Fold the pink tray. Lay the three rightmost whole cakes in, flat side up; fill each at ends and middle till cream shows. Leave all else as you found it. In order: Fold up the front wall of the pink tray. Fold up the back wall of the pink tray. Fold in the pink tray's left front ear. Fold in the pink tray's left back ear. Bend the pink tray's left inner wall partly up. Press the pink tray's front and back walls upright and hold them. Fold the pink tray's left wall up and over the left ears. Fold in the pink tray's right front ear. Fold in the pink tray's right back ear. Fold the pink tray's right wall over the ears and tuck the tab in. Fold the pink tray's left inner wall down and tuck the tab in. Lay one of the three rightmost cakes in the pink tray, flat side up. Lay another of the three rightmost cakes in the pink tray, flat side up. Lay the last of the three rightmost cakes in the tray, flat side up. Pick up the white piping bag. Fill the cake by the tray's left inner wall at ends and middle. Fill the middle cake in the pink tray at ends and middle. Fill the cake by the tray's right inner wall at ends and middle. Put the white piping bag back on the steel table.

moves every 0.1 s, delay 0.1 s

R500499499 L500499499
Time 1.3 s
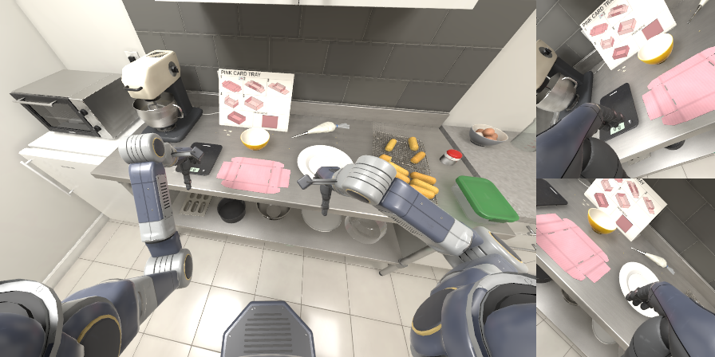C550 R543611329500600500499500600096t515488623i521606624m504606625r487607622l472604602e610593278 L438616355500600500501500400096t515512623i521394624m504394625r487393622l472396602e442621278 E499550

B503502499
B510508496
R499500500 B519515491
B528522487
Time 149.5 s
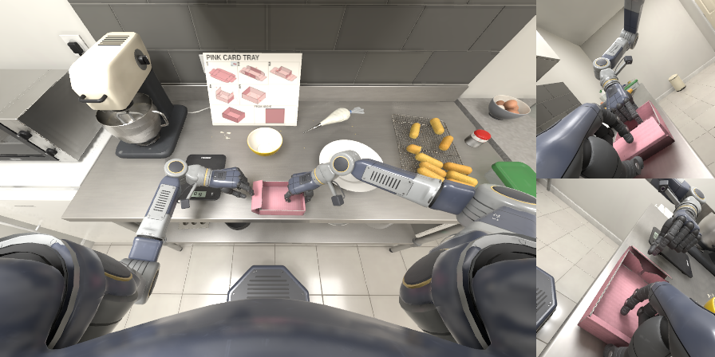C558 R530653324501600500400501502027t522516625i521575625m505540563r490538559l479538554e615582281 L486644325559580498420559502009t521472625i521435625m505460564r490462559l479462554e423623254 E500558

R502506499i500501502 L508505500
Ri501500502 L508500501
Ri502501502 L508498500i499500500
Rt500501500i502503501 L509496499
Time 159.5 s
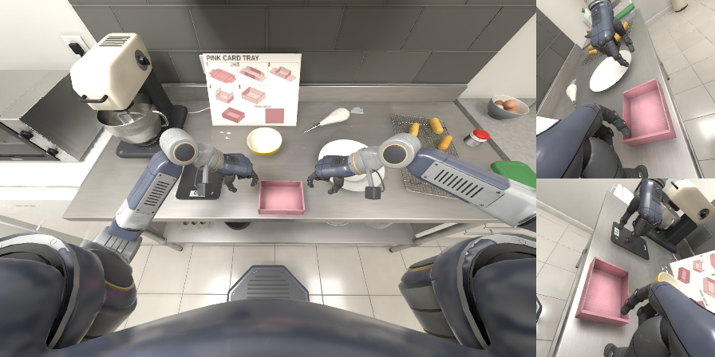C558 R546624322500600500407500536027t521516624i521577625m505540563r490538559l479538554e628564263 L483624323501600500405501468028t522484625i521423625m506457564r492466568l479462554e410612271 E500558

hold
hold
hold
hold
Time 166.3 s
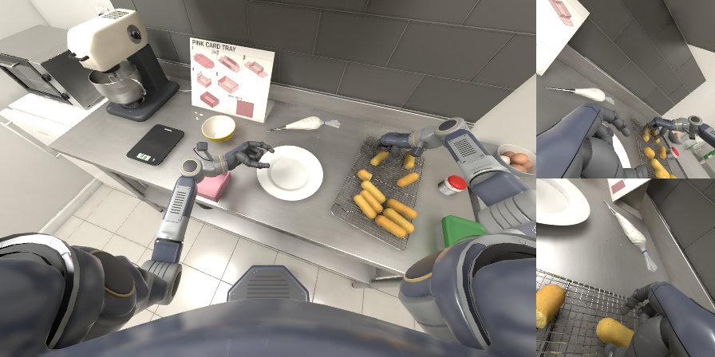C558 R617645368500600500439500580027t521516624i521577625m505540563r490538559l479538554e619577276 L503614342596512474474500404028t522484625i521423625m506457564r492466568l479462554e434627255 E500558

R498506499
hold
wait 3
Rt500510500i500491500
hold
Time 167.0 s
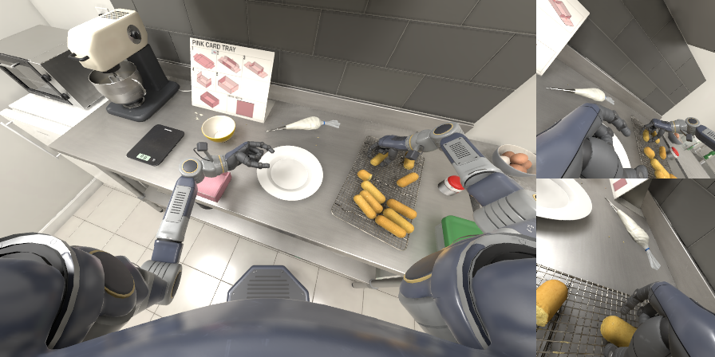C558 R617648368500600500439500579027t521516624i521577625m505540563r490538559l479538554e618578277 L503615342596512474474500404028t522484625i521423625m506457564r492466568l479462554e435627255 E500558

Ri500491500
hold
hold
hold
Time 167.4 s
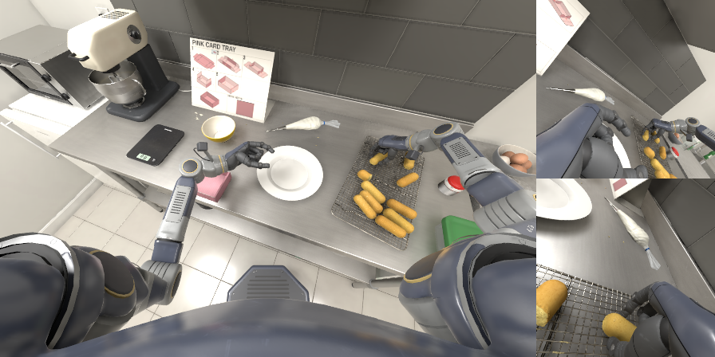C558 R617648368500600500439500579013t522525625i521567626m505540563r490538559l479538554e618578277 L503615342596512474474500404028t522484625i521423625m506457564r492466568l479462554e435627255 E500558

hold
hold
Rt500501500
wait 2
R500495499
R501490500
R503482501
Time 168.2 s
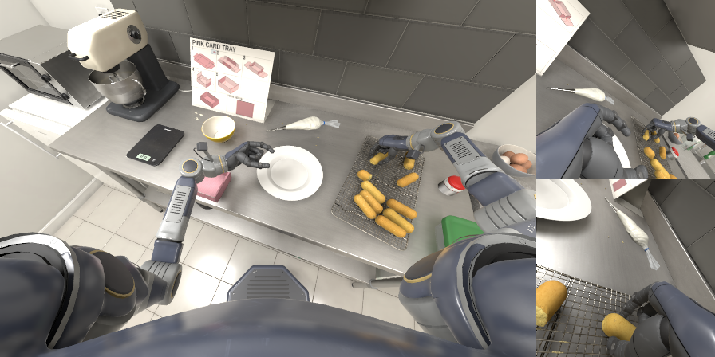C558 R617647368500600500439500580012t522526625i521567626m505540563r490538559l479538554e619578277 L503615342596512474474500404028t522484625i521423625m506457564r492466568l479462554e435627255 E500558

R504475503
R506468505
R507463506
R509457507500501500500e501476511
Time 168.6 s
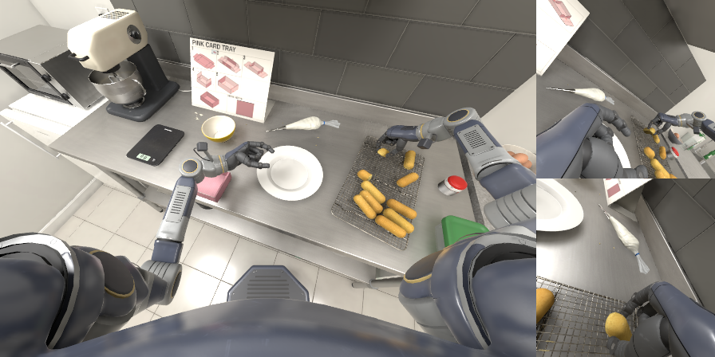C558 R620635371500600500439500580012t522526625i521566626m505540563r490538559l479538554e620573278 L503615342596512474474500404028t522484625i521423625m506457564r492466568l479462554e434627255 E500558

R506455507499502501500e500473511
R487461500499506504500
R466471490499510508500
R453482482498513510500e514494470
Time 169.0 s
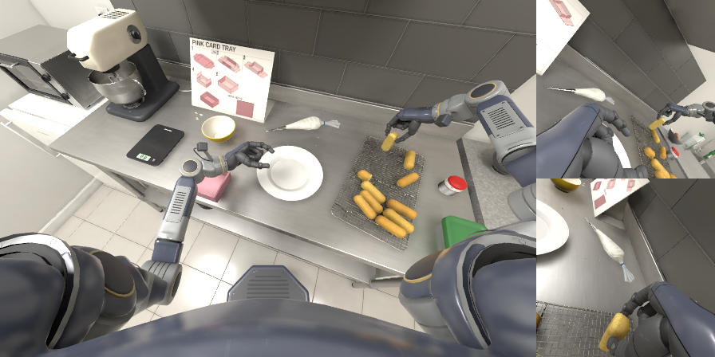C558 R618618372496600499445498583012t521526625i521566626m505540563r490538559l479538554e621564278 L503615342596512474474500404028t522484625i521423625m506457564r492466568l479462554e435627254 E500558

R446491478498514511500e512495471
R443495477498514512500e509497474
R442496478498514512500e506496480
R442496478498514512500e505492483
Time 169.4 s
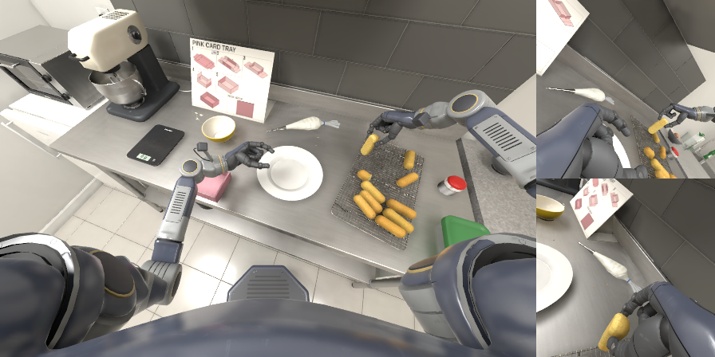C558 R594614363479598499464493593012t521526625i521566626m505540563r490538559l479538554e627562265 L503615342596512474474500404028t522484625i521423625m506457564r492466568l479462554e435627255 E500558

R443495478498514512500e504485488
R443495478498514512500e502479496
R444495478498513512500e498471505 L499499499
R448496479497512511500e496472511
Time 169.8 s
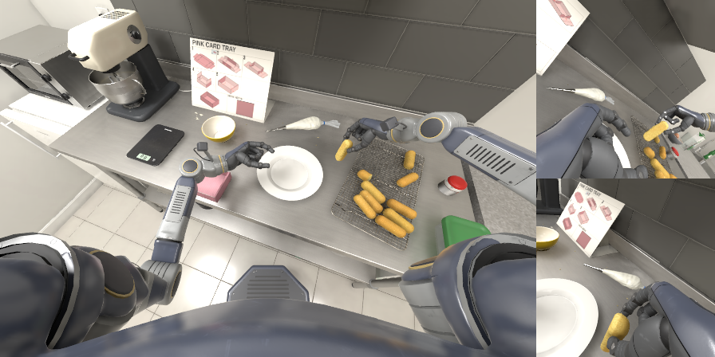C558 R568612354462593503486491599012t521526625i521566626m505540563r490538559l479538554e629554259 L503614342596512474474500404028t522484625i521423625m506457564r492466568l479462554e434627255 E500558

R451496480497512510500e498497509
R450497480498512510500e499528507 Le500499500
R447497479498513511500
R446495479498514511500
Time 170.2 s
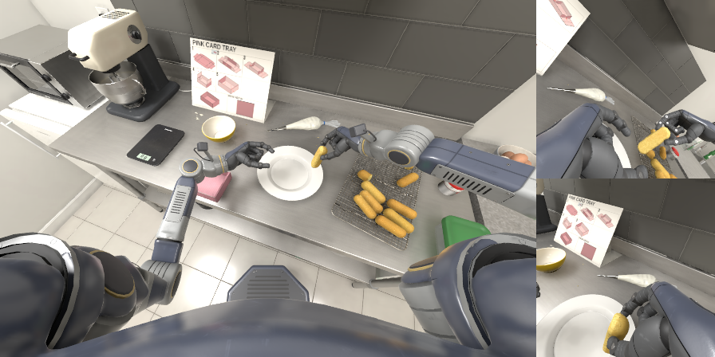C558 R546611345450586507505495600012t521526625i521566626m505540563r490538559l479538554e628553262 L503615342596512474474500404028t522484625i521423625m506457564r492466568l479462554e435627255 E500558

R446495480498514511500
R455495483499512509500e478548524
R470497488500509506500e482529519
R484499493500505504500e489515511
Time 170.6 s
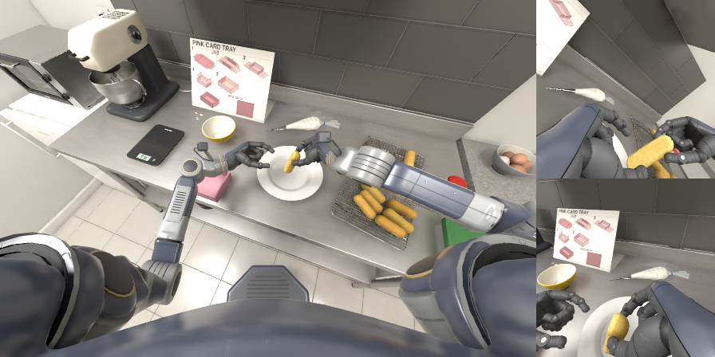C558 R524609338439578516524499597012t521526625i521566626m505540563r490538559l479538554e621578271 L503615342596512474474500404028t522484625i521423625m506457564r492466568l479462554e435627255 E500558

R494499497e496506504
Re499501501
R500500499
hold
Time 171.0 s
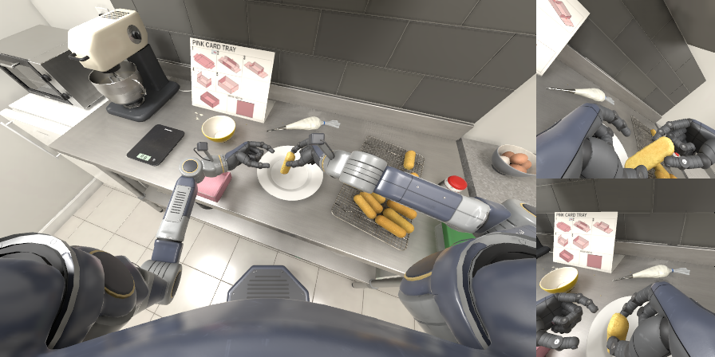C558 R522609337438576517527500596012t521526625i521566626m505540563r490538559l479538554e619582274 L503615342596512474474500404028t522484625i521423625m506457564r492466568l479462554e435627255 E500558

hold
hold
hold
hold
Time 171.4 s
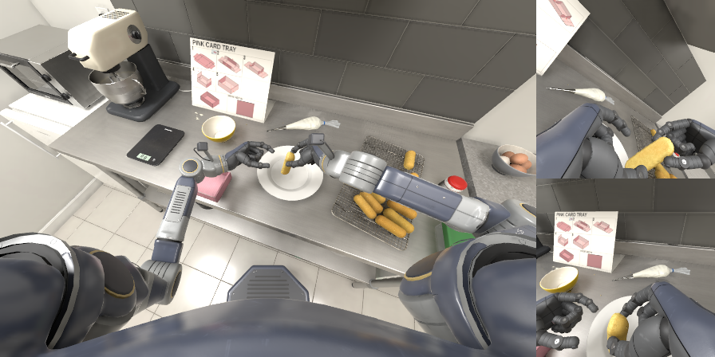C558 R522609337438576517526500596012t521526625i521566626m505540563r490538559l479538554e619582274 L503615342596512474474500404028t522484625i521423625m506457564r492466568l479462554e435627255 E500558

hold
hold
hold
hold
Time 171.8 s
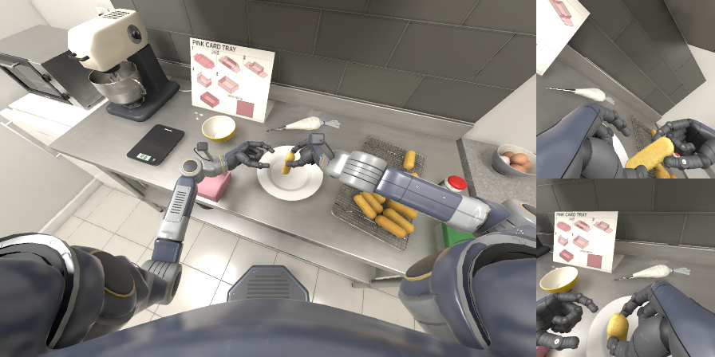C558 R522609337438577517526500596012t521526625i521566626m505540563r490538559l479538554e619582274 L503615342596512474474500404028t522484625i521423625m506457564r492466568l479462554e435627255 E500558

L509501494501496500500
L518503490501493500500
L522502490501495500500
L522501492
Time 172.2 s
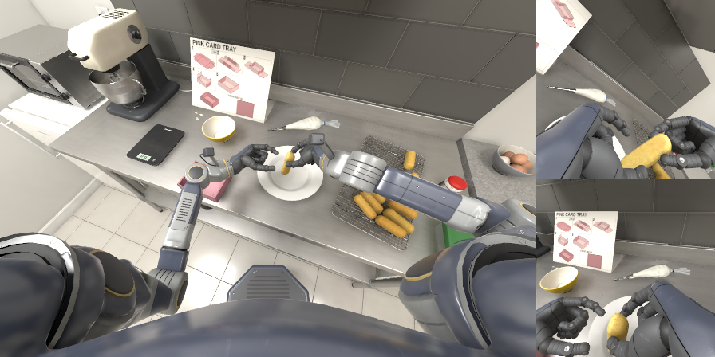C558 R522609337438577517526500596012t521526625i521566626m505540563r490538559l479538554e619582273 L508616340597512480480501402028t522484625i521423625m506457564r492466568l479462554e439628250 E500558

L518502495500499500500
L513502496
L506501497500500500500
hold
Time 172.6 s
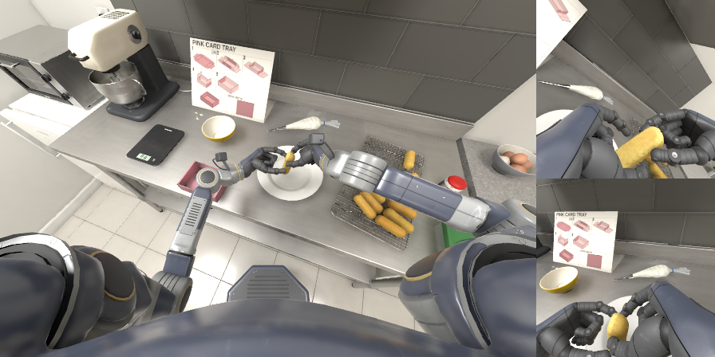C558 R522609337438577517526500596012t521526625i521566626m505540563r490538559l479538554e619582274 L516617338597512481481501402028t522484625i521423625m506457564r492466568l479462554e442629248 E500558

hold
Lt499492500i500507500m499502497r498500493
Lt499489500i500509500m499502499
Li500509500m499502500r498499494
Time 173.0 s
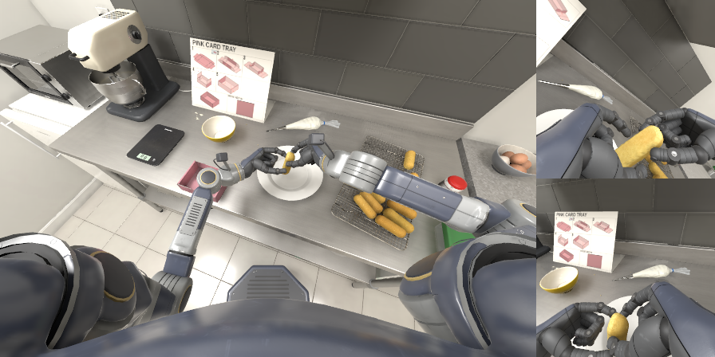C558 R522609337438576517526500596012t521526625i521566626m505540563r490538559l479538554e619582274 L516617338597512481481501402026t522483625i521425625m506458563r492466566l479462554e442629248 E500558

L500499499r499497496
hold
Lt500499500
Lr500499499
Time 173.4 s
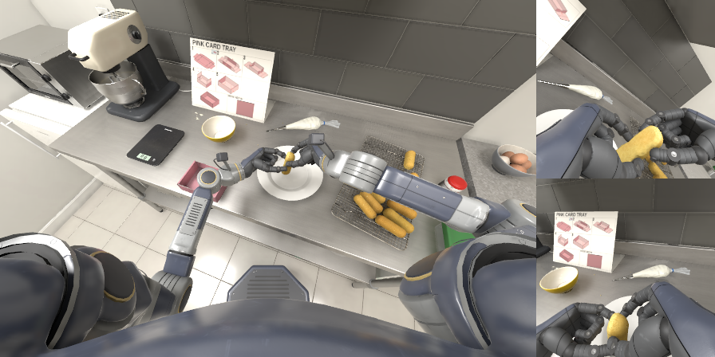C558 R522609337438576517526500596012t521526625i521566626m505540563r490538559l479538554e619582274 L516616338597512481481501402013t521474625i521433626m505460563r490463559l479462554e442629248 E500558

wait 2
Rt500490500i500509500
hold
Rt500492500i500508500
hold
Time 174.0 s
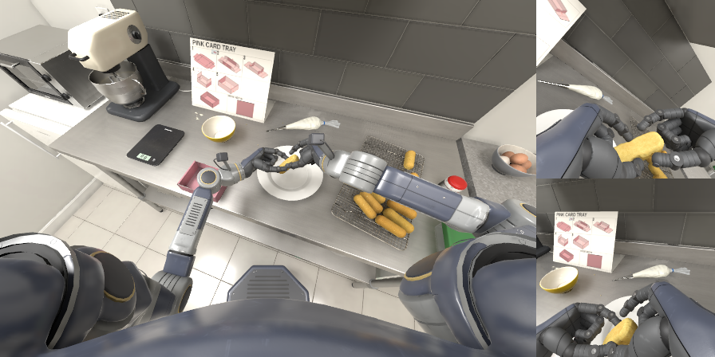C558 R522609337438576517526500596024t521518625i521574626m505540563r490538559l479538554e619582274 L516616338597512481481501402012t521474625i521433626m505460563r490462559l479462554e442629248 E500558

hold
hold
hold
hold
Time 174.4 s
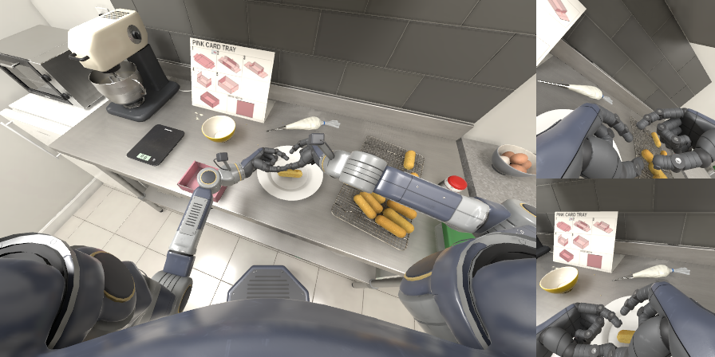C558 R522609337438576517526500596027t521516625i521576626m505540563r490538559l479538554e619582274 L516616338597512481481501402012t521473625i521434625m505460563r490462559l479462554e442629248 E500558

hold
hold
hold
R500500498
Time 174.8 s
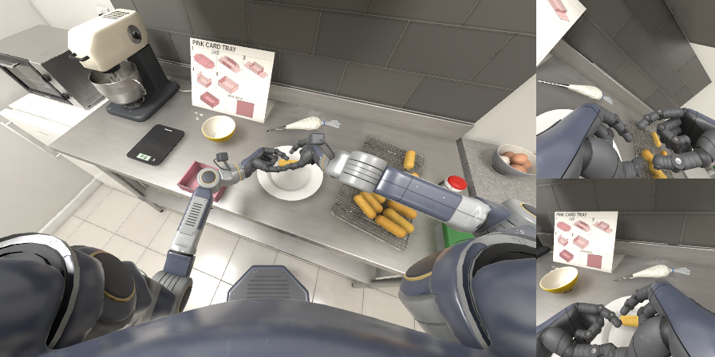C558 R522609337438576517526500596027t521516625i521576626m505540563r490538559l479538554e619582274 L516616338597512481481501402012t521473625i521434625m505460563r490462559l479462554e442629248 E500558

hold
R499500499
hold
hold
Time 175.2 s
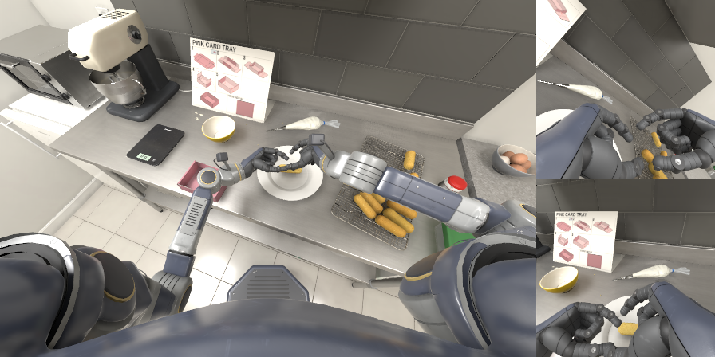C558 R522609337438576517526500596027t521516625i521576626m505540563r490538559l479538554e619582273 L516616338597512481481501402012t521473625i521434625m505460563r490462559l479462554e442629248 E500558

R504494498 L498499499
R509488496 L494499500
R519482495500499499500 L483497502
R529480495500497497500 L471496504502502501500
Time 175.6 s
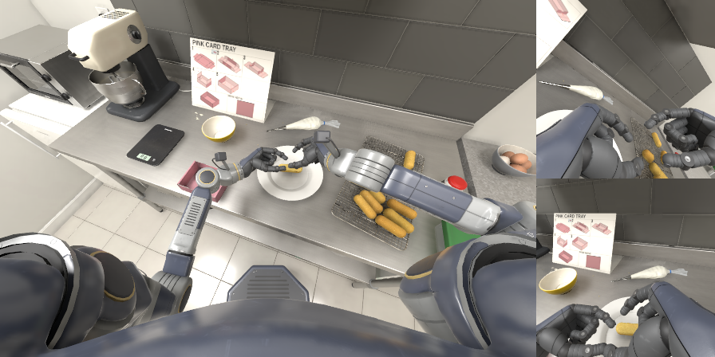C558 R525606336438577517526500596027t521516625i521576626m505540563r490538559l479538554e620580272 L514616339597512481481501402012t521473625i521434625m505460563r490462559l479462554e442628248 E500558

R543490498501493493500e523458460 L462498505511508503500e479495516
R554504501501490490500e520451452 L458502504520514505500e469491527
R560511504501489489500 L457503504525518507500
R561511504501488488500 L460503503528520507500
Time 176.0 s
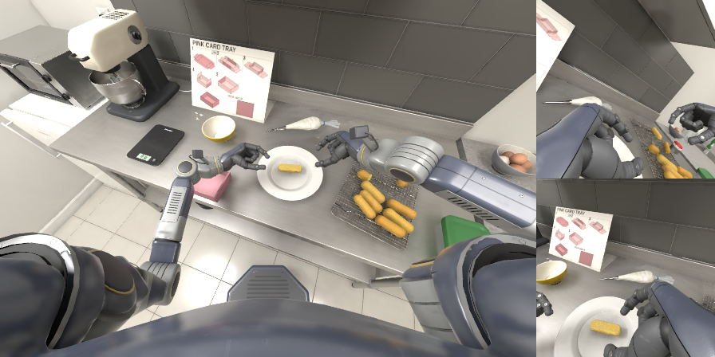C558 R546604336446583511515497599027t521516625i521576626m505540563r490538559l479538554e629563256 L497617341593523471466519408011t521473625i521434625m505460563r490462559l479462554e434627255 E500558

R560510504501488488500 L463503502529521507500
R558510504501489489500 L464504501528520507500
R558511503501488488500 L464504500529520508500
R559511502501487488500 L464504499529521508500
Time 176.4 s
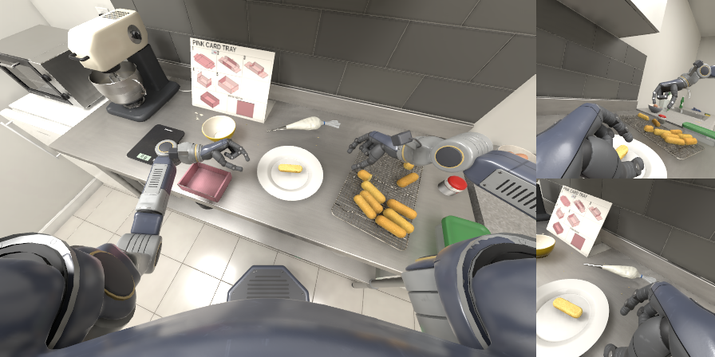C558 R574609338460592504498494600027t521516625i521576626m505540563r490538559l479538554e630550242 L480620341578548460438548438011t521473625i521434625m505460563r490462559l479462554e422619270 E500558

R559511502502487488500 L463504500529521508500
R559512502502488487500e499517499 L463504499530521508500e482472527
R559512503501488487500e500511505 L463504498530522508500e483473522
R559511503501487487500e500510510 L463506498529521508500e486476517
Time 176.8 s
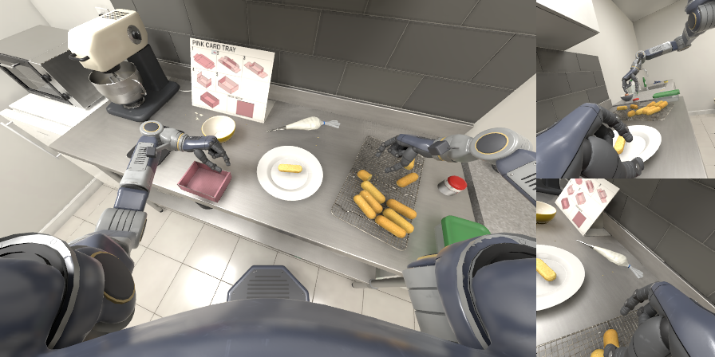C558 R601615340477597501478494597027t521516625i521576626m505540563r490538559l479538554e630560237 L463623342558574466419557486011t521473625i521434625m505460563r490462559l479462554e414608282 E500558

R559511503501487488500e500510513 L466514498527520507500e486479511
R559513502501488488500e500508516 L469523498524518507500e486482506
R550524502501490489500e499513516 L480528498515511505500e493492503
R537536502501493491500e497518516 L493526499506504502500e501500502
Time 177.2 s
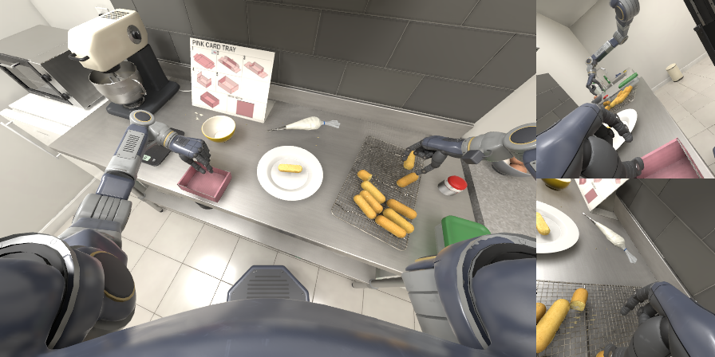C558 R628621341494600499460498592027t521516625i521576626m505540563r490538559l479538554e630564242 L448631342542589483416545529011t521473625i521434625m505460563r490462559l479462554e407599287 E500558

R520537500501496495500e496519511 L499516499
R507529499e496515506 L500505499
R500515499
R499504499
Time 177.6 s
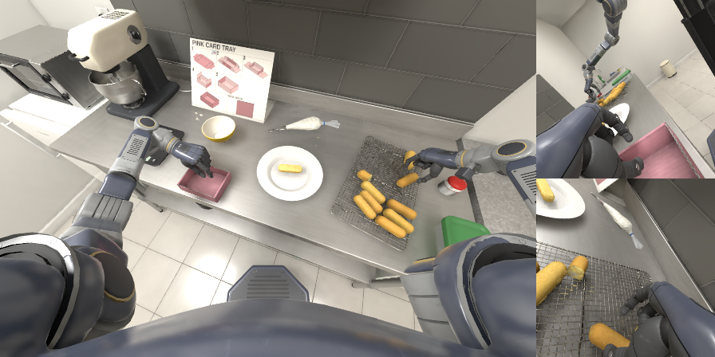C558 R635636342499600500455500589027t521516625i521576626m505540563r490538559l479538554e628572247 L447637342541590484416544532011t521473625i521434625m505460563r490462559l479462554e407599287 E500558

hold
hold
R499499499
hold
L499496499t494509499i495491500m501497511r500498505l500498505
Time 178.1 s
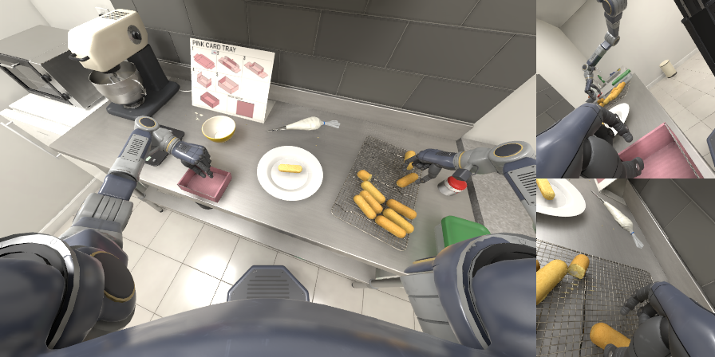C558 R635637342500600500455500589027t521516625i521576626m505540563r490538559l479538554e628573247 L447637342541590484416544532011t521473625i521434625m505460563r490462559l479462554e407599287 E500558

L499488499t494510499i495489500
L504478499500497500500i495491500l500499504
L514469501499490502500t498504500r500500502
L528471504497481505500r500500502l500500501
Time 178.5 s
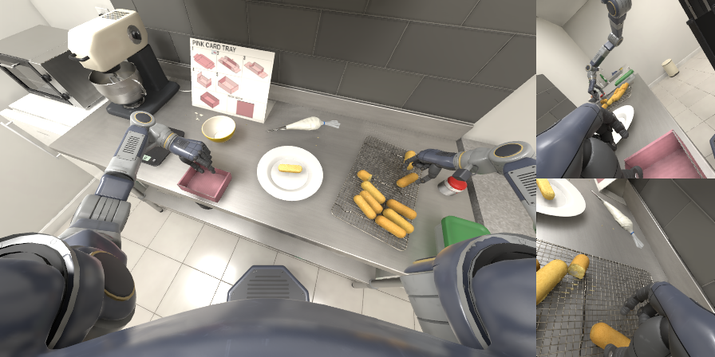C558 R636637342500600500455500589027t521516625i521576626m505540563r490538559l479538554e628573247 L448632342541590485415543530027t516482624i516424626m506457574r490461564l478461559e407599286 E500558

L544483507495470507500e503519479
L554494508494463509500r500499501e507524477
L557497509494460509500r500499501e512522482
L557497510495461509500e514515492
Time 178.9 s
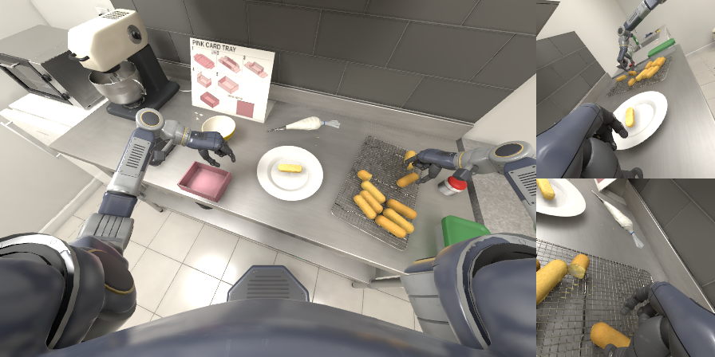C558 R636636342500600500455500589027t521516625i521576626m505540563r490538559l479538554e628573247 L469624346533594496407532483029t515484624i515423626m506457574r490460566l478461559e408606278 E500558

L554497510495463508500
L551498510495465508500
L550498509496466508500
L549498509496466508500e539500532
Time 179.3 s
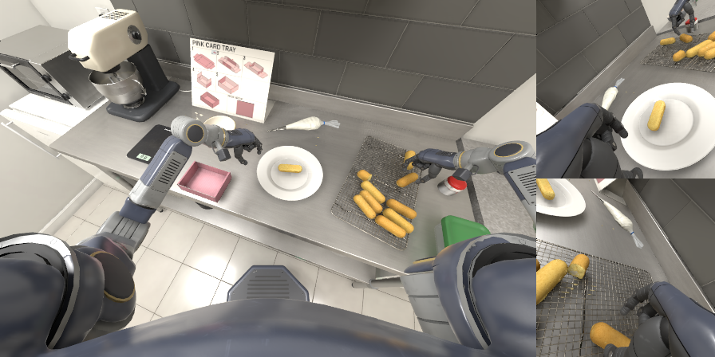C558 R635636342500600500455500589027t521516625i521576626m505540563r490538559l479538554e628573247 L489623351522598502423518438029t515484624i515423626m506457574r490460566l478461560e414610280 E500558

L550498510496465508500e551495540
L554499511495464509500e559481547
L550508511496466509500e561478540
L541525508497471507500e556486522
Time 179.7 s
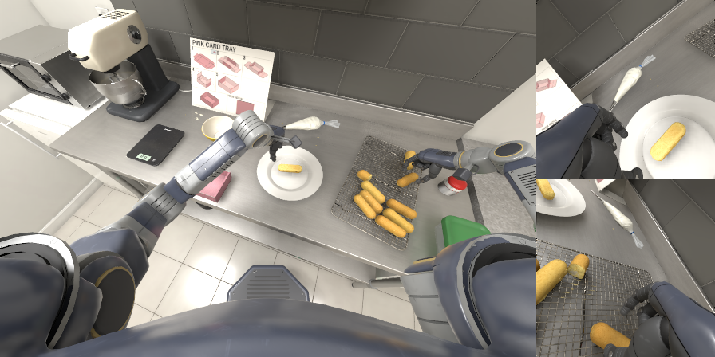C558 R635636342500600500455500589027t521516625i521576626m505540563r490538559l479538554e628573247 L514622356507600502469504405029t515484624i515423626m506457574r490460566l478461560e434606297 E500558

L525533504499481505500e537496507
L509530501
L499520500
L497508499500500500500
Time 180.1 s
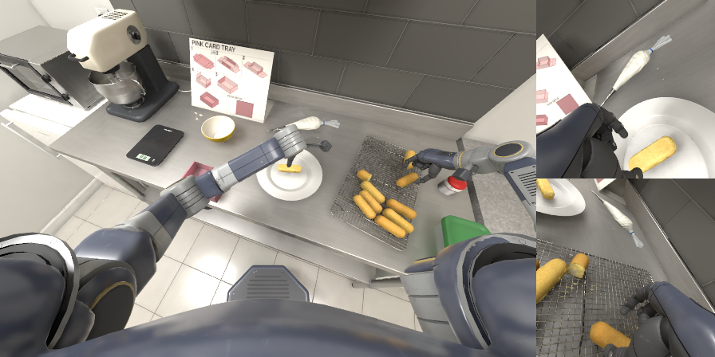C558 R635636342500600500455500589027t521516625i521576626m505540563r490538559l479538554e627573247 L523634358500600500491500400029t515484624i515423626m506457574r490460566l478461560e449603301 E500558

hold
L500500499
hold
hold
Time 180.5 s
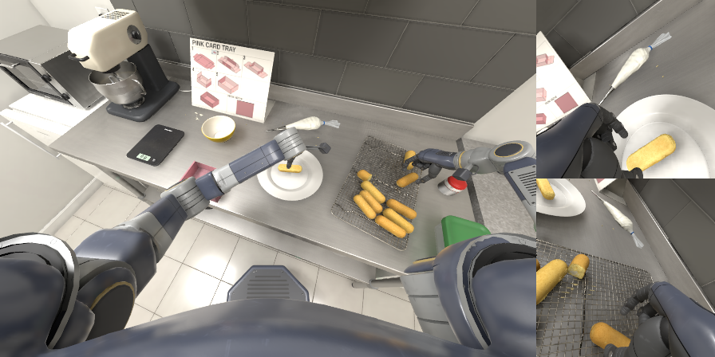C558 R635636342500600500455500589027t521516625i521576626m505540563r490538559l479538554e628573247 L523636358500600500491500400029t515484624i515423626m506457574r490460566l478461560e450604301 E500558

L500509499502500500500
L501520499503500500500
L502524499503500499500
L501522499
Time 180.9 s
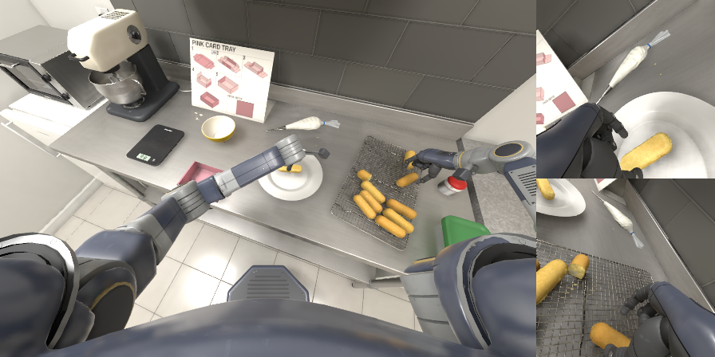C558 R635636342500600500455500589027t521516625i521576626m505540563r490538559l479538554e628573247 L524641358500600502491502400029t515484624i515423626m506457574r490460566l478461560e450606299 E500558

L500517499
L499513499
hold
hold
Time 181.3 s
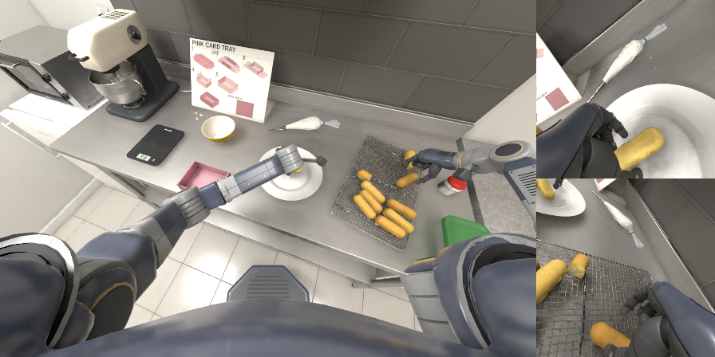C558 R635636342500600500455500589027t521516625i521576626m505540563r490538559l479538554e627573247 L524649358501600504491504400029t515484624i515423626m506457574r490460566l478461560e450608296 E500558

L499499499
L499500499
Lt506494501i505506500m499503494r500502494l501501495
Lt506490501i505511500m499501492
Lt505491500i504510500m499501493r500502494l501501496
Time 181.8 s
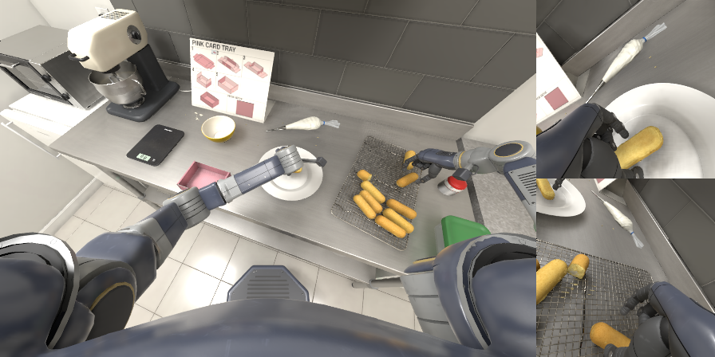C558 R635636342500600500455500589027t521516625i521576626m505540563r490538559l479538554e627573247 L524650358501600504491504400024t518481625i518426626m506458571r490461563l479461557e450609296 E500558

Li502506500m500501495
hold
hold
hold
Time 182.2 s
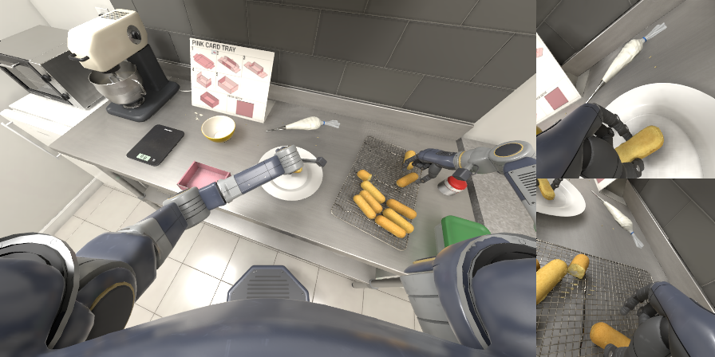C558 R635636342500600500455500589027t521516625i521576626m505540563r490538559l479538554e628573247 L524650358501600504491504400013t521474625i521434626m506460564r490462559l479462554e450609296 E500558

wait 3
L499495499
L499490499
L499481499e500492508
L498472499
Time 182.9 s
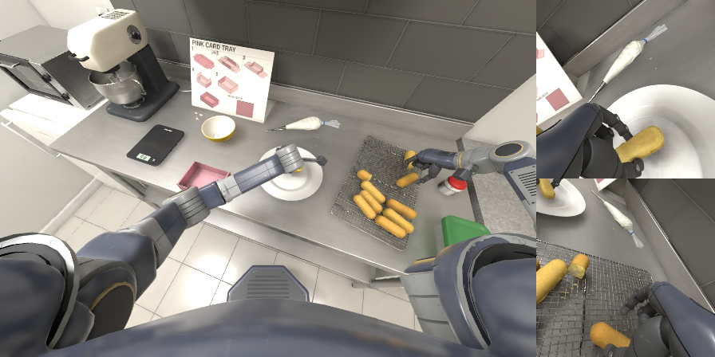C558 R635636342500600500455500589027t521516625i521576626m505540563r490538559l479538554e627573247 L524648358501600504491504400013t521474625i521434626m506460564r490462559l479462554e450608297 E500558

L496463499500501500500
L491459497501505499500
L474468494502516497500
L457482490503527494500e445515476
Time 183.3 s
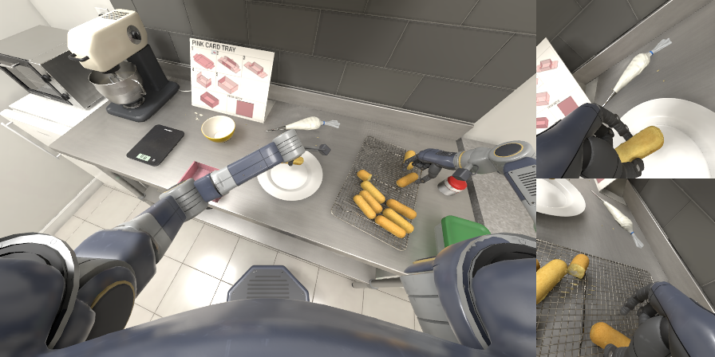C558 R635636342500600500455500589027t521516625i521576626m505540563r490538559l479538554e627573247 L522633358502600505488505401013t521474625i521434626m506460564r490462559l479462554e447605300 E500558

L448492488504533492500e438518462
L446496487505535492500e445514456
L448497488505534492500
L450498489504533492500
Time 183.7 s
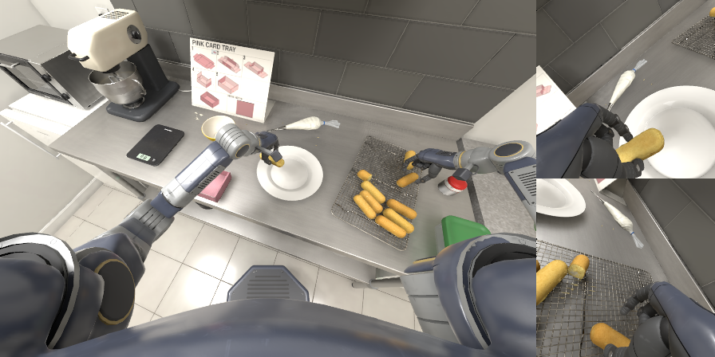C558 R635636342500600500455500589027t521516625i521576626m505540563r490538559l479538554e628573247 L503628354514599507446514417012t521474625i521434626m506460564r490462559l479462554e424611285 E500558

L450499489504534492500
L448499490505535492500
L447499490505535492500
L446499490504535492500
